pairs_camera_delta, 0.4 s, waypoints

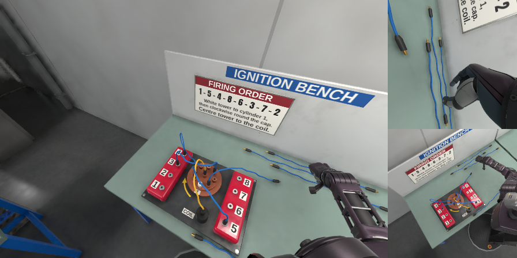R 549 216 671, 48 60 64, -4 -72 70, 16, tips 13 19 104, 13 59 105, 5 37 62, -8 34 55, -18 33 50. Base. Camera 1568, 0 -70 -71

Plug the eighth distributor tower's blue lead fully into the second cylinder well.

position x=+0 y=+0 z=+1 rotation rx=+0.0 ry=+0.0 rz=+0.0 grip=+1 thumb thumb_x=+0 thumb_y=+0 thumb_z=+0 index index_x=+0 index_y=+0 index_z=+0 middle middle_x=+0 middle_y=+0 middle_z=+0 little little_x=+0 little_y=+0 little_z=-1 | base forward=+40 left=+92 turn_left=+0.2
